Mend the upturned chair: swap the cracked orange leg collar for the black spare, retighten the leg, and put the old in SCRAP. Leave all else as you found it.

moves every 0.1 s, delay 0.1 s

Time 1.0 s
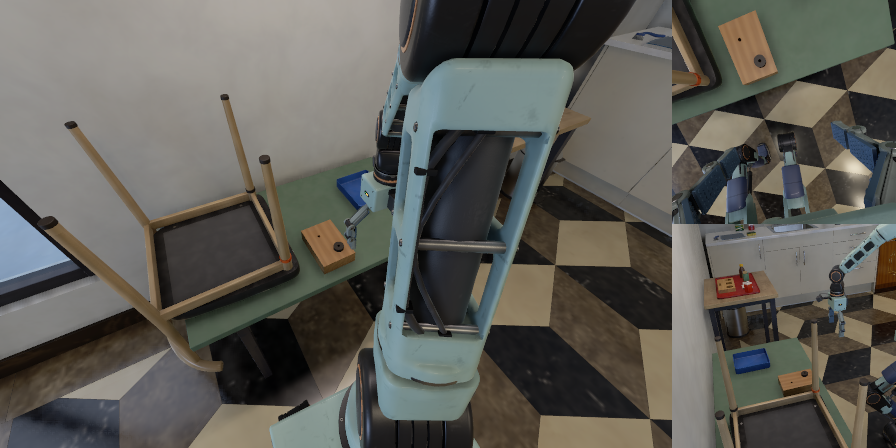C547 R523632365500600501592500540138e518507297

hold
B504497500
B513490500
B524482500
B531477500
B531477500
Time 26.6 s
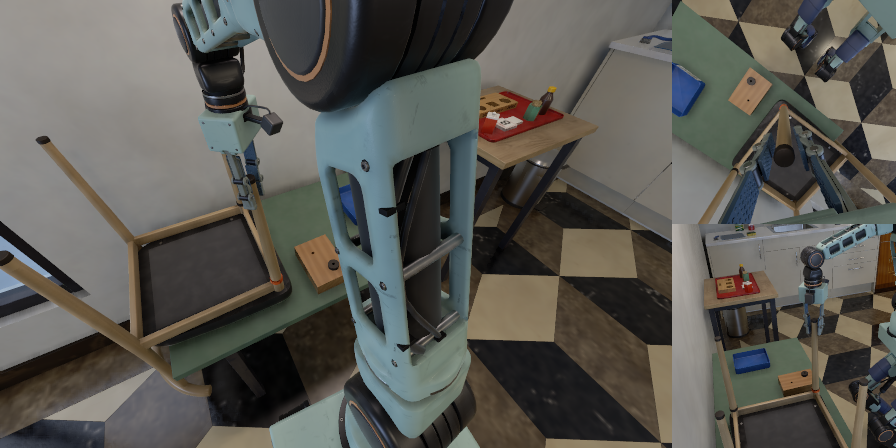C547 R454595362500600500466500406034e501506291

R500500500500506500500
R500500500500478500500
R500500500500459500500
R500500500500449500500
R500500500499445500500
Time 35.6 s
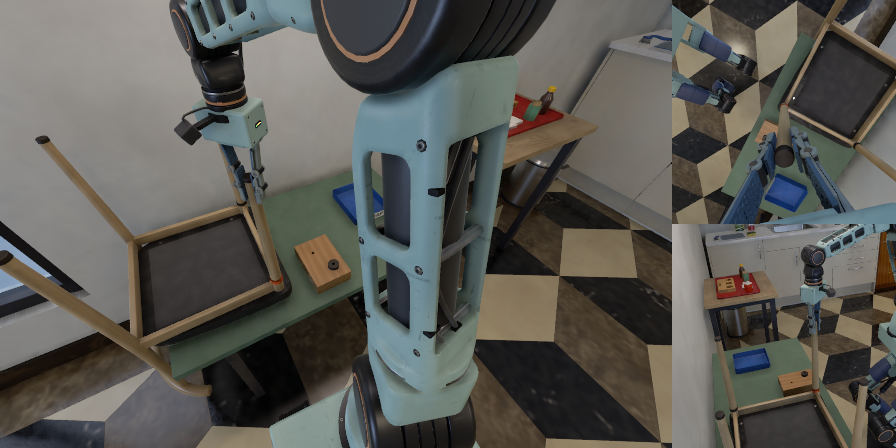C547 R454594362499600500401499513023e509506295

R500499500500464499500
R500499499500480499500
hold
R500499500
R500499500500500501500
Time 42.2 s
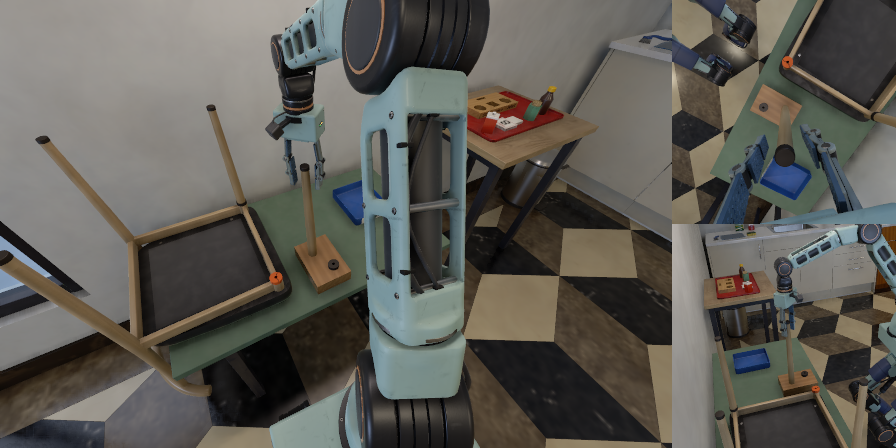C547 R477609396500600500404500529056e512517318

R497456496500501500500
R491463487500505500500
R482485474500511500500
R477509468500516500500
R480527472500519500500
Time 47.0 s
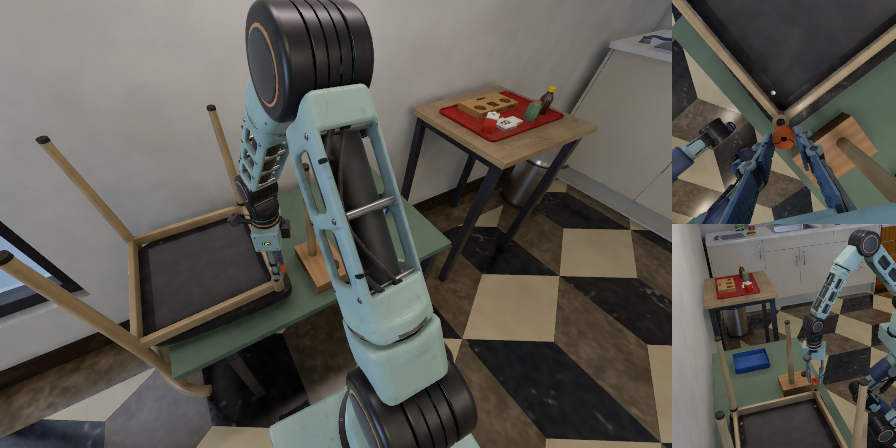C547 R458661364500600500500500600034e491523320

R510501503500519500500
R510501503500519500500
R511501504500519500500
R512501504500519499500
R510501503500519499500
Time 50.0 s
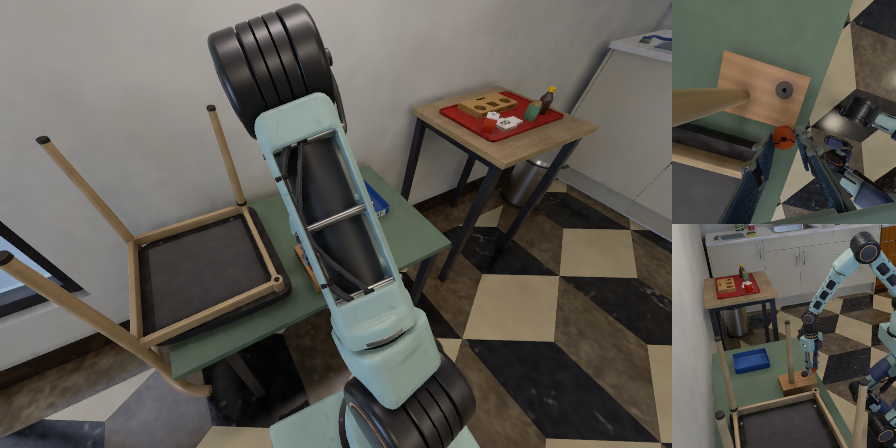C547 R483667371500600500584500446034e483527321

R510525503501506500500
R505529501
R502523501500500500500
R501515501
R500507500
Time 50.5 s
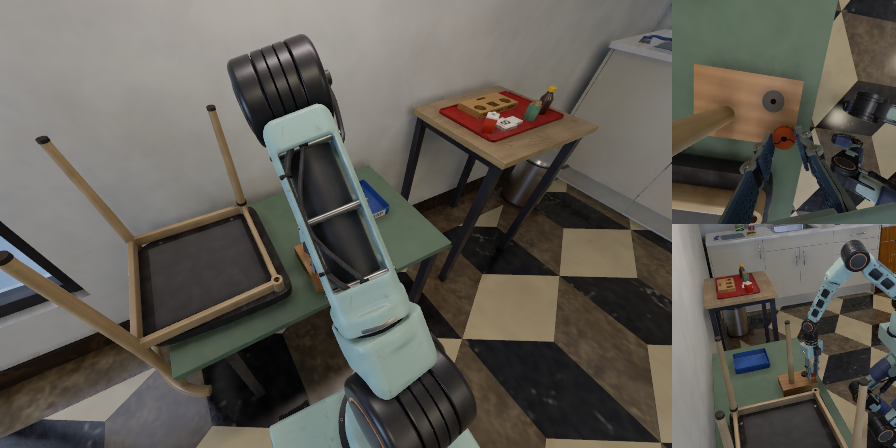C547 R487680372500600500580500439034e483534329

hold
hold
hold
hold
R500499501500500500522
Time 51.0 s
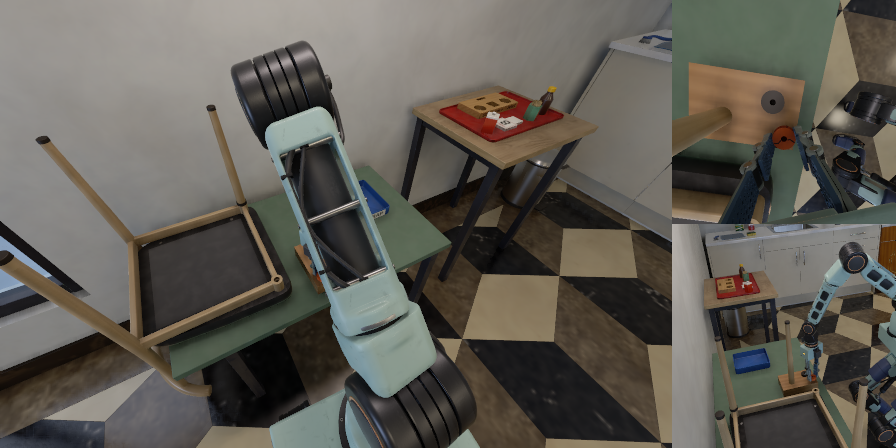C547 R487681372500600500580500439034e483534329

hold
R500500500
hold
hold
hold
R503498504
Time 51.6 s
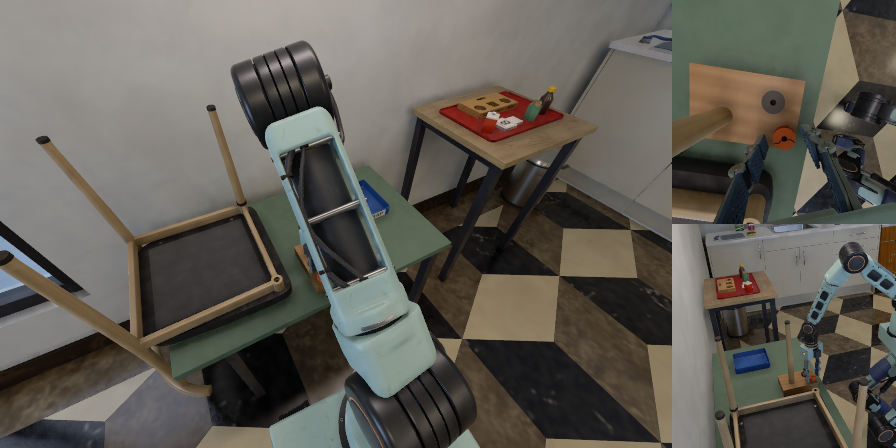C547 R487681372500600500580500439056e483534329

R509493512
R514494520
R517502525
R516509522500500500494
R510510514
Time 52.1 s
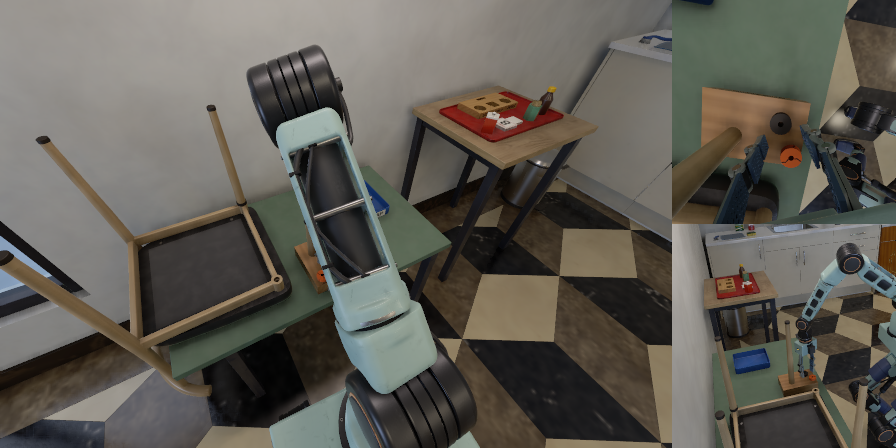C547 R494681382500600500579500439053e487538334

R504508507500500500500
hold
hold
R500499500501500500480
R500500500
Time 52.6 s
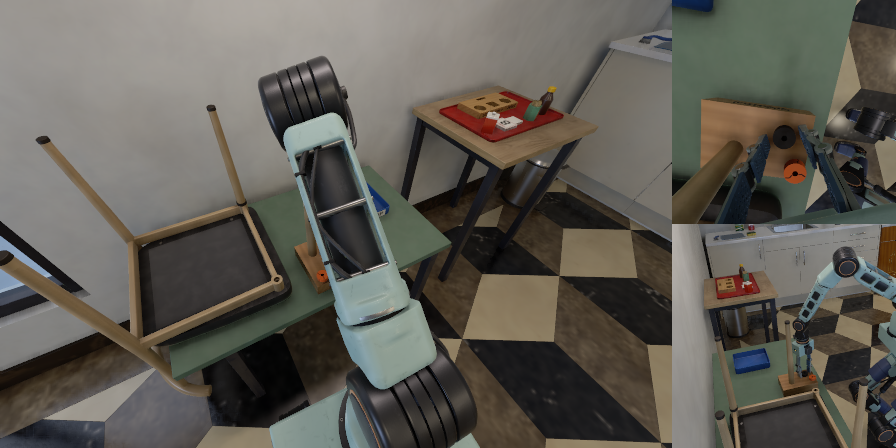C547 R495683384500600500579500439044e488539336

hold
hold
hold
hold
R500492500
R500484499
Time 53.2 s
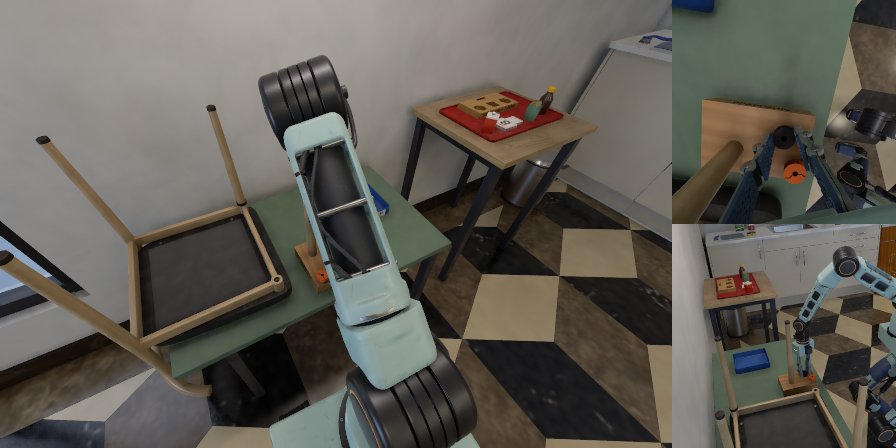C547 R495683384500600500579500439035e488538335

R497478497
R492476492
R482476482
R473479474
R468480471
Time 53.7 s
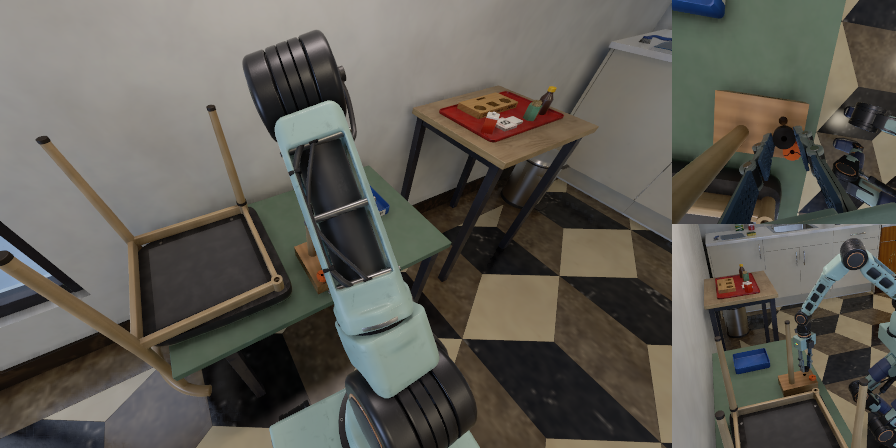C547 R489670378500600501579501439035e484529324

R466480472499499500500
R463481477499495500500
R461481482499490500500
R459481486499486500500
R459482491500484500500
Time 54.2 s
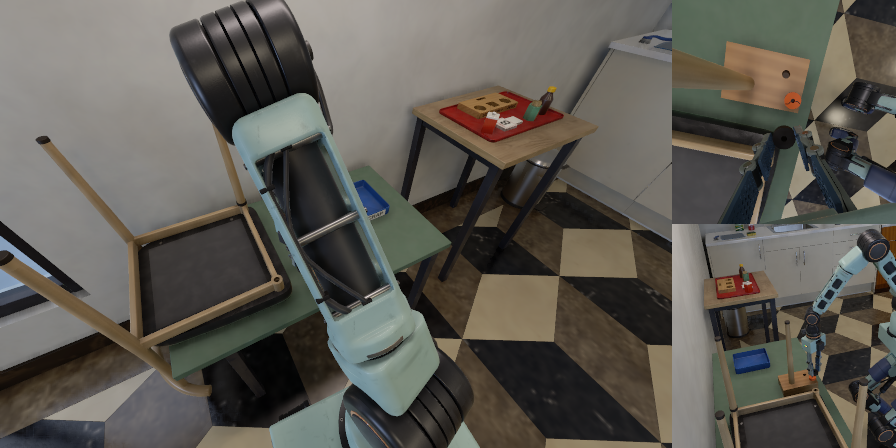C547 R469659365500600500585500448035e478521309

R465488494500485500500
R473494496499488500500
R482502497499493501500
R490508498
R496506500
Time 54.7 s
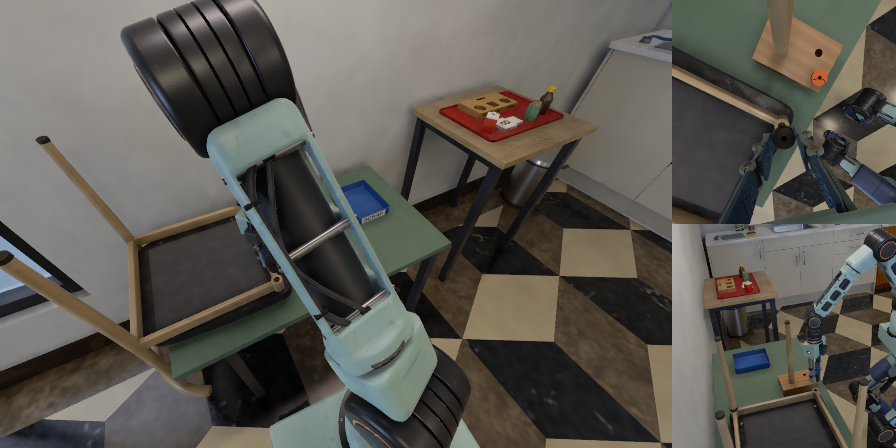C547 R454656362500600499594500467035e474522307

R499502500
R500500500
hold
hold
hold
R501513500507500497500
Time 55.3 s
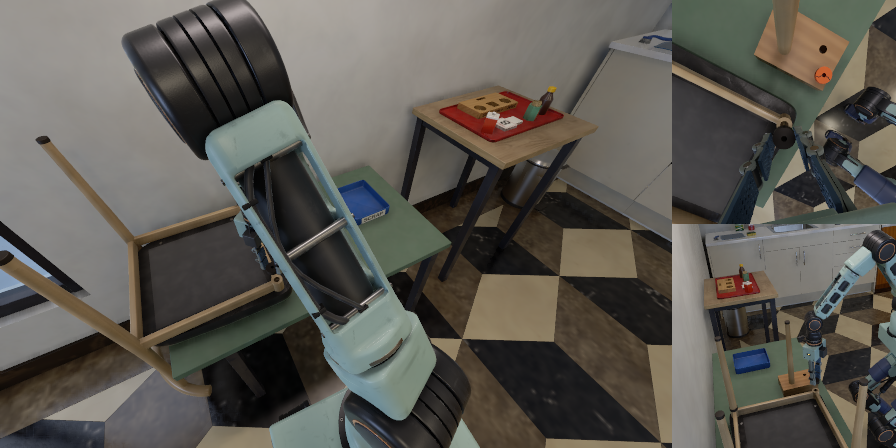C547 R453657362500600500594500467035e474522307

R501526499514500495500
R500525497517500494500
R500517497516500494500
R499509497510500496500
R499506498
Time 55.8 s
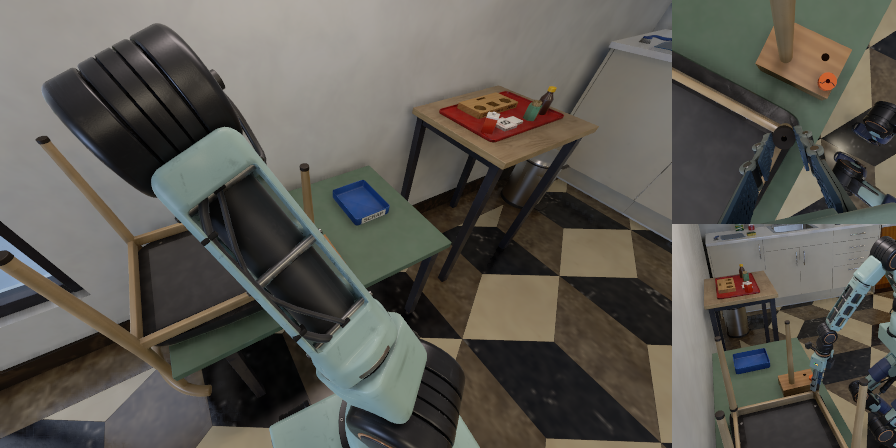C547 R453667361508597523594500467035e461527297

R500504499
R499503498499500501500
R500502500493500503500
R502502503487500505500
R502503505484500506500
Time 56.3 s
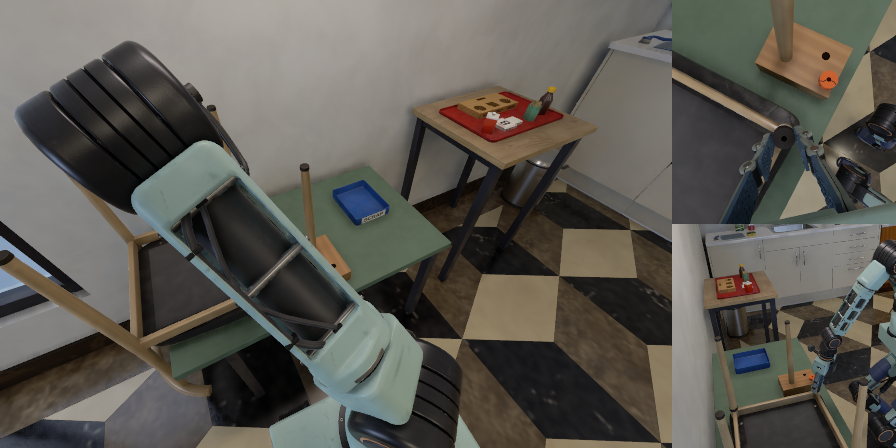C547 R453669361507598517594500466035e465527305

R501503505485500506500
R500502503490500504500
R500501501
hold
hold
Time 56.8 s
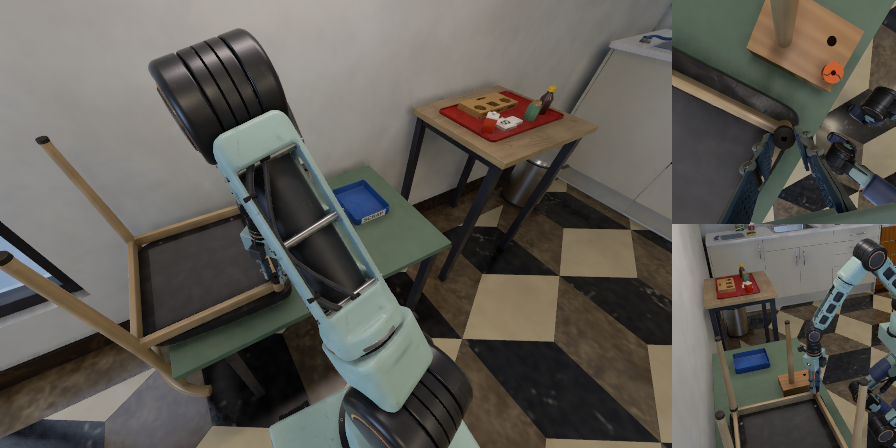C547 R454670363500600500594500466035e472529315

hold
R500500500500500500521
hold
hold
hold
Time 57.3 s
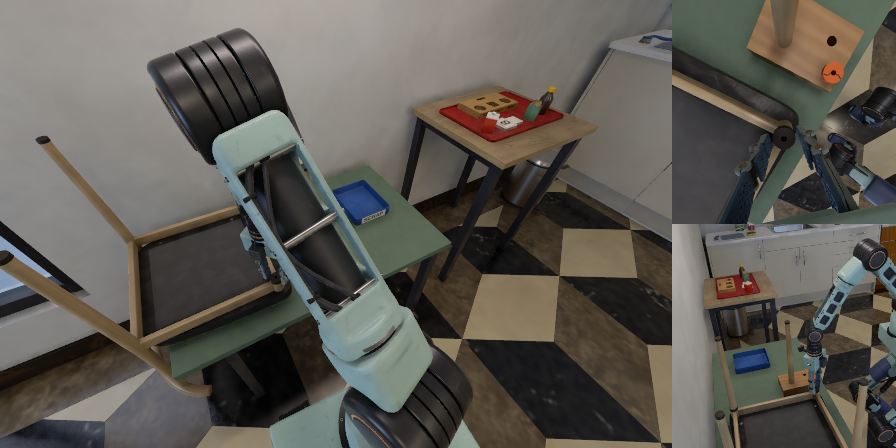C547 R454670363500600500594500467056e472529315

hold
hold
R500493500
R500481500
R502467503500497500500
R505456506500492500500
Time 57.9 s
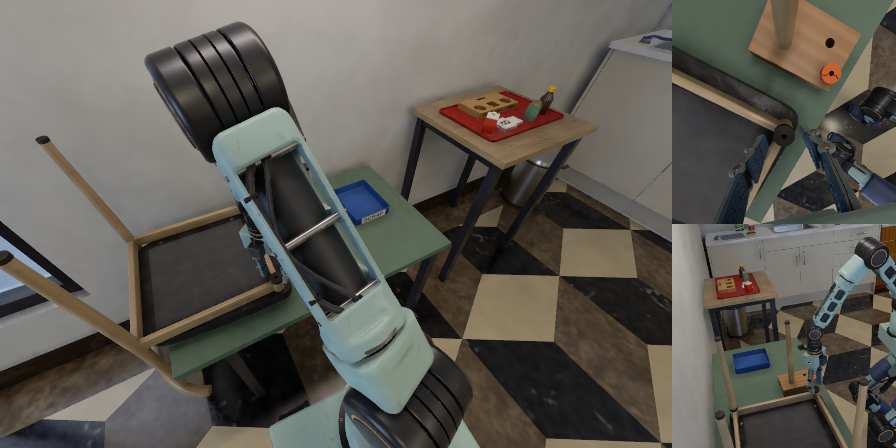C547 R454664363500600500594500467056e475524311

R507450509500487500500
R508449512499484499500
R509450513499482499500
R509450513500482500500
R509449513500482500500
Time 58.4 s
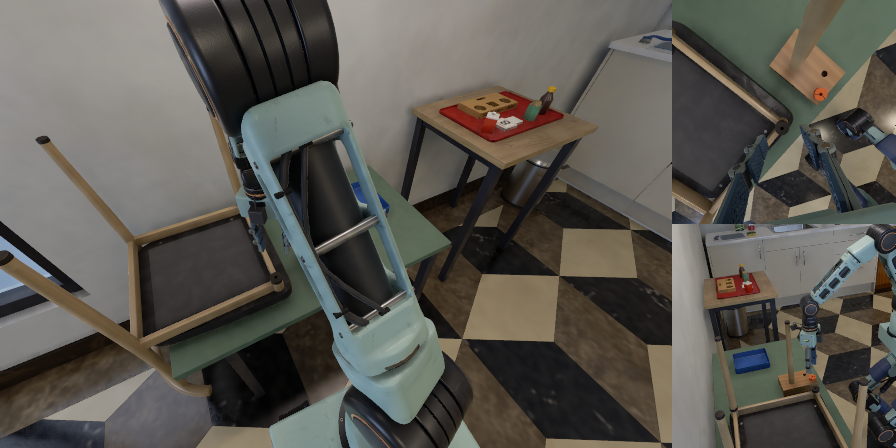C547 R458637368500600500600500494056e487514303

R509449513499482499500
R509451513499482499500
R508451513500482500500
R509452514500482500500
R511455515499483500500
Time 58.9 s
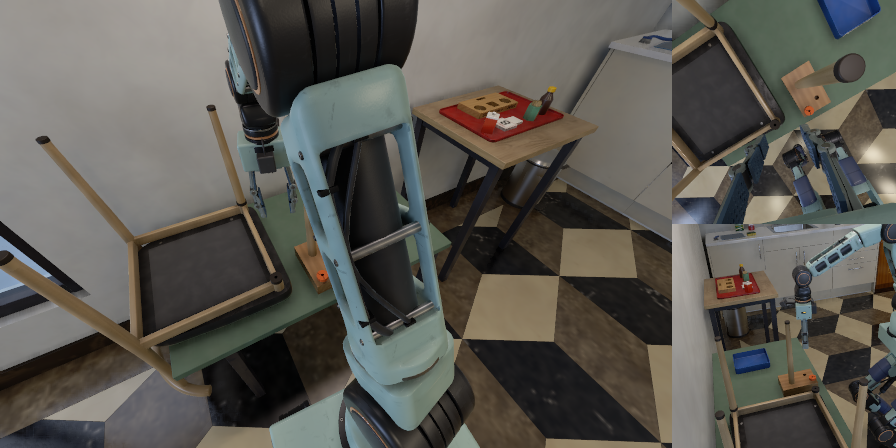C547 R463609375500600501596500528056e496510299

R513461520499482500500
R517470525500482500500
R520481529500483500500e498508517
R522491532500484500500
R519498529500487500500
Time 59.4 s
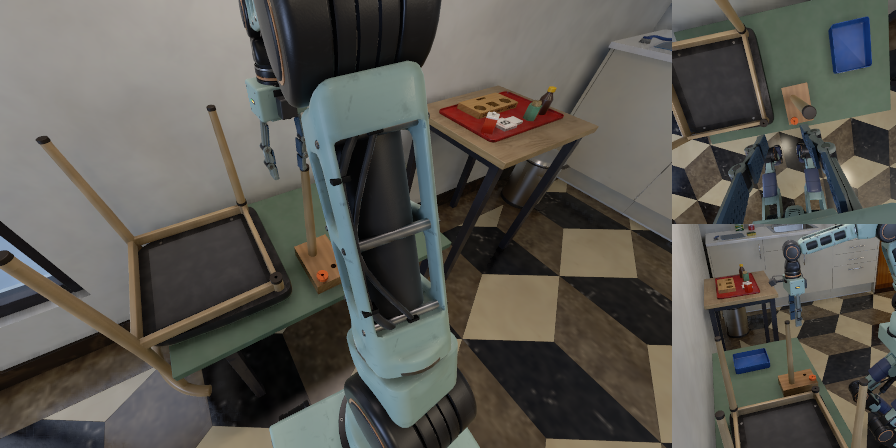C547 R472592388500600500582500558056e497512306

R515501522500491500500
R508502512500495500500
R503501505
hold
hold
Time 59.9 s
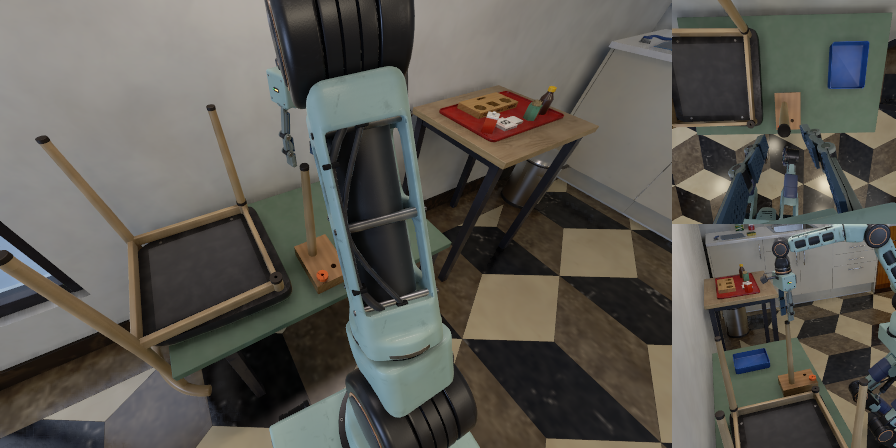C547 R477592396500600500574501567056e497515311

hold
R500514501500496500497
R500528501500491500488
R499537501500488500500
R499537500500487500490
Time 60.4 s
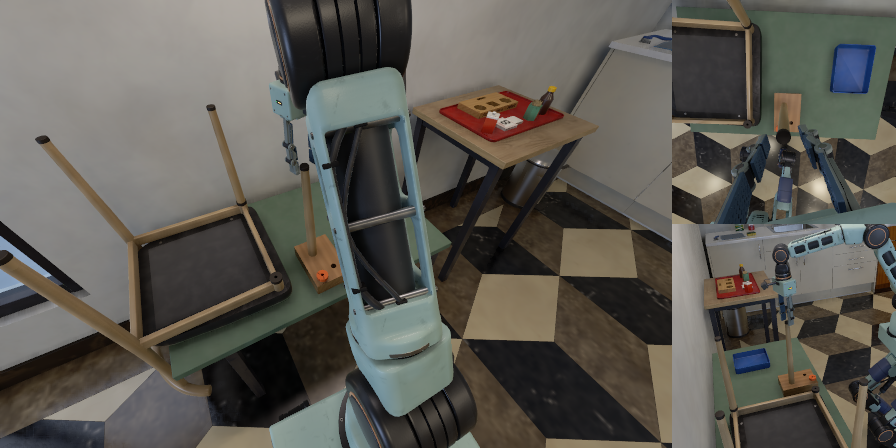C547 R477602396500600500566500575044e497516313

R500530500500489500500
R500521500500493500500
R501511499
R501503500501499500500
hold
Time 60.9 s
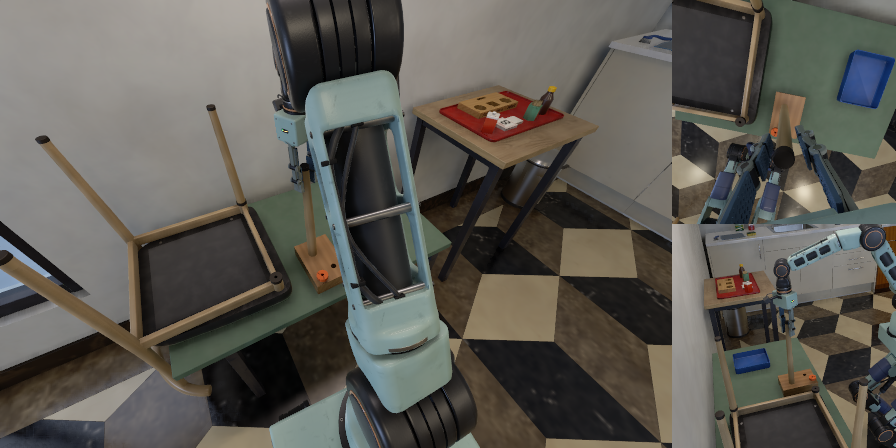C547 R477612396500600500557500582040e496517314

hold
hold
R500500500500500500474
hold
hold
hold
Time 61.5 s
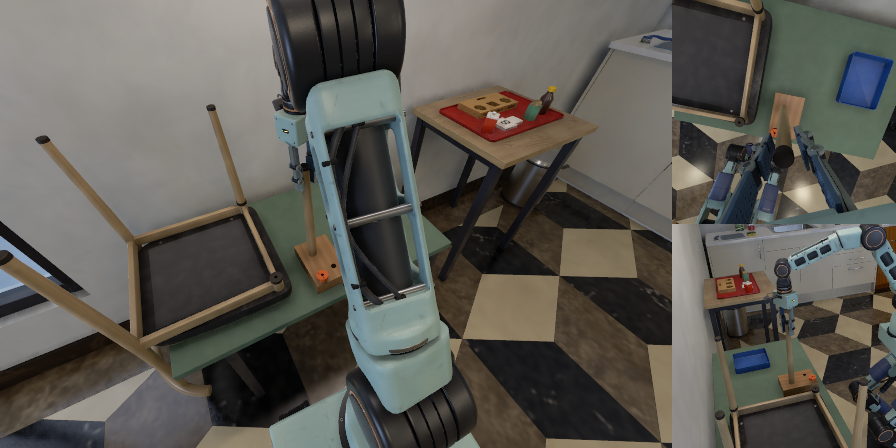C547 R477612396500600500556500583025e496517314

hold
hold
hold
hold
R500493500
R500486500
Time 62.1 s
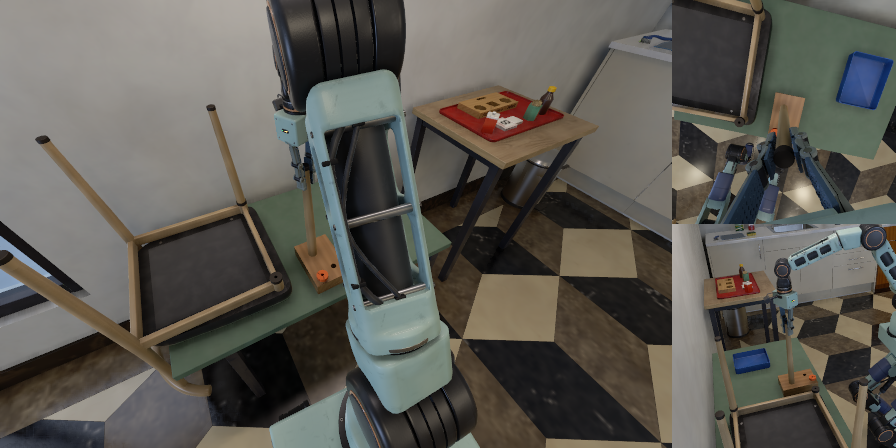C547 R477612396500600500557500582022e497517314

R500479500
R500476500
R499478499500497500500
R497482497500494500500
R496488494500489500500
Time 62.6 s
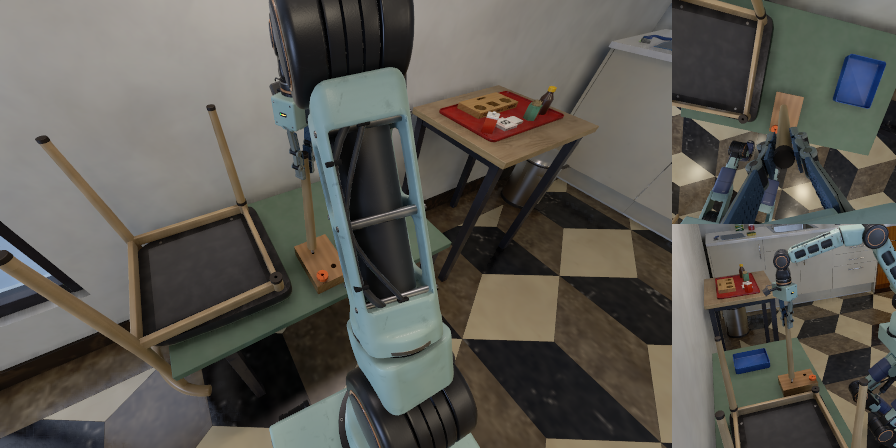C547 R477601396500600500554500584022e498515312

R494490492500484500500
R494492491500481500500
R494492492500481501500
R494492491500481501500
R494493491499482500500
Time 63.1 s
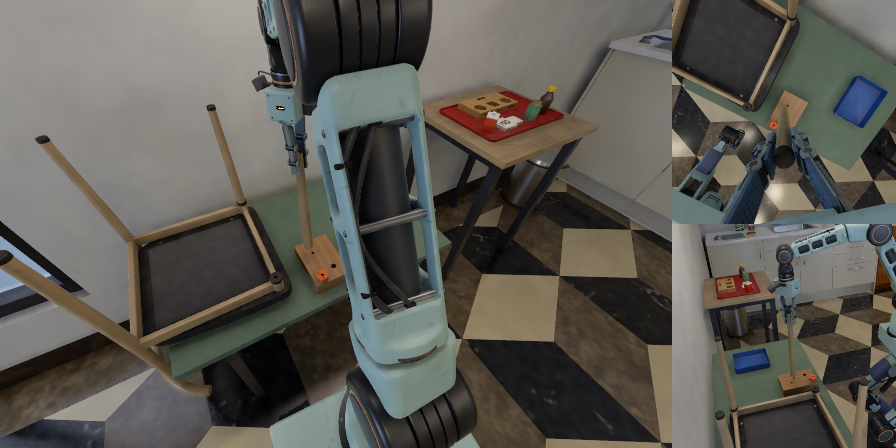C547 R474597392500600500525500597022e499513308

R493493490500482500500
R494493491500481500500
R494492491500481501500
R493493491500482501500
R494494491500482500500
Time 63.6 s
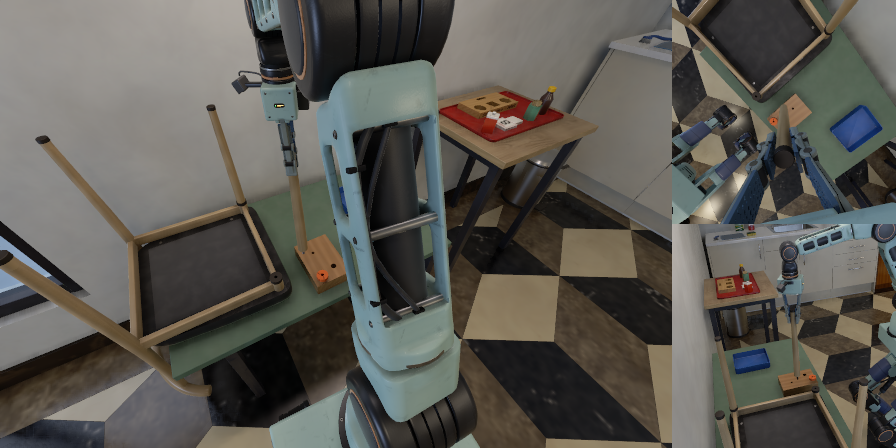C547 R471593387500600500490500599022e501511304

R494494491500481500500
R494493491499481500500
R494493490499482500500
R494494491500482500500
R493494491500481501500
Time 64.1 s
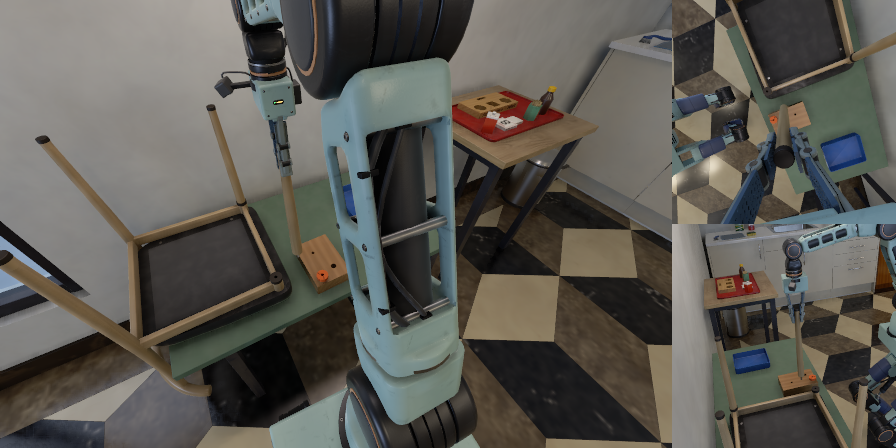C547 R467591381500600500455501590022e502510301

R493494490500482501500
R493494490500482500500
R493494490500481500500
R494494491500481500500
R494494491500481500500
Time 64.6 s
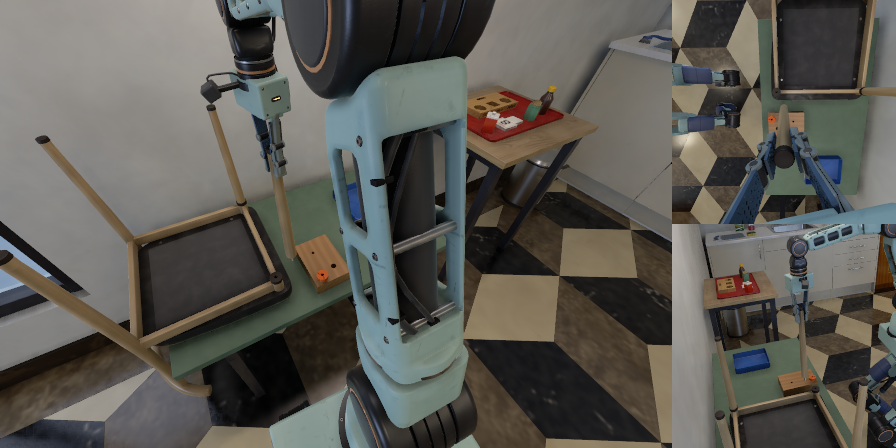C547 R463588376500600500427500568022e503508298

R494494490500481500500
R493495490499482500500
R494494491499482500500
R494494492500482501500
R494495492500482501500
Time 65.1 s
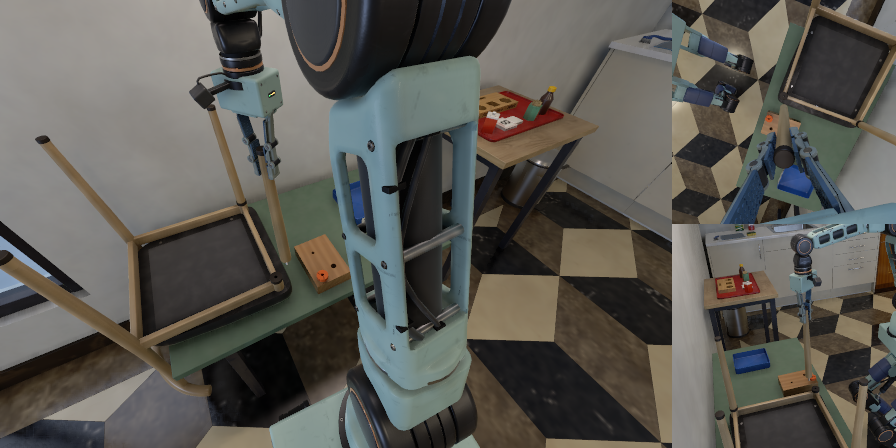C547 R460585371500600500408501538022e504507295

R495496492500481500500
R495496493500481500500
R495496493500482500500
R496496494500482500500
R496497494500481500500
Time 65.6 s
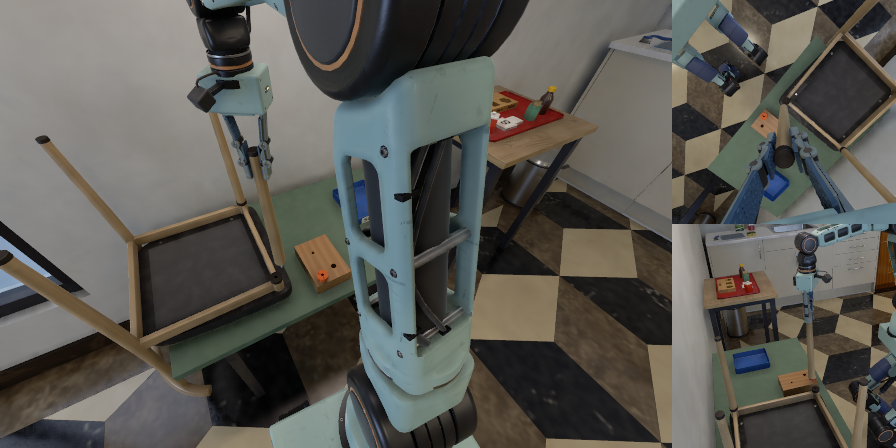C547 R457584367500600500400500504022e504506294

R496497494500482501500
R494500491500488500500
R492505488500493500500
R494509491
R499510497499499500500
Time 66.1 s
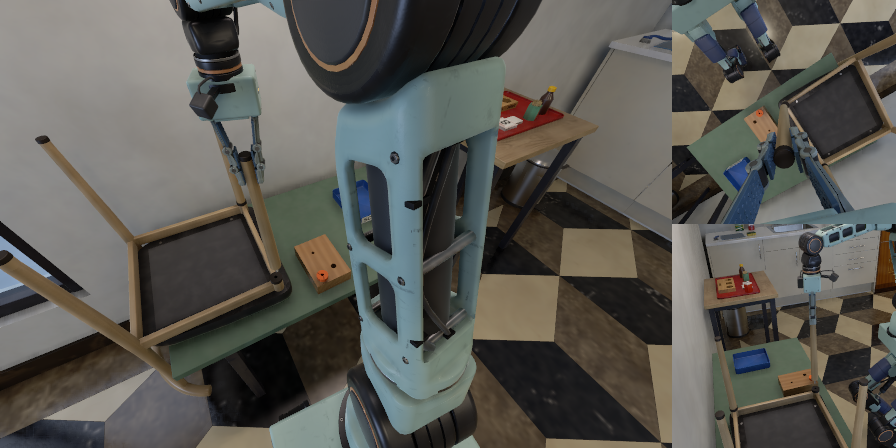C547 R454585363500600501402500480022e505506291

R500506500
R500502500
hold
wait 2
R500500500
R499501502
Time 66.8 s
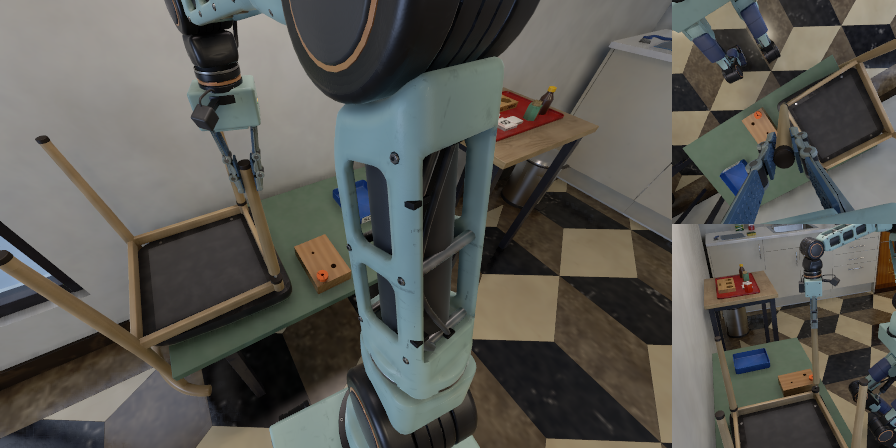C547 R454587362500600500402500479022e505506292

R499502503
R499502503
R499503502
R500504501
R500504500
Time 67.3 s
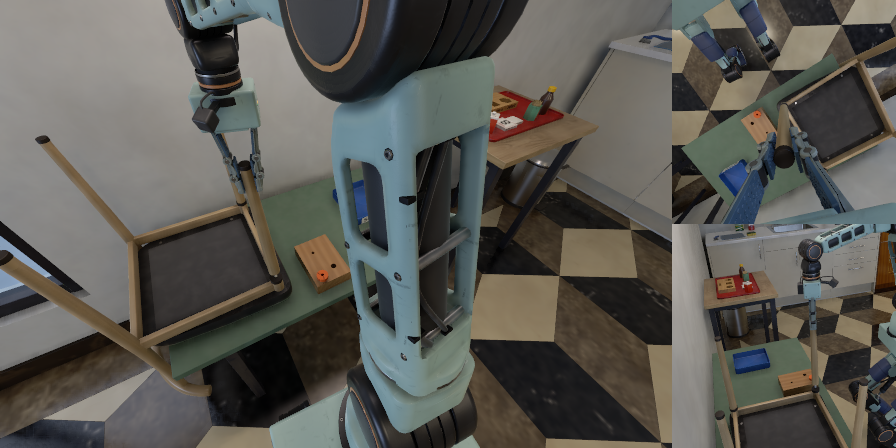C547 R453589364500600500402500479022e504507293

R500504499
R500504499
R500504500
R500504500
R500505500
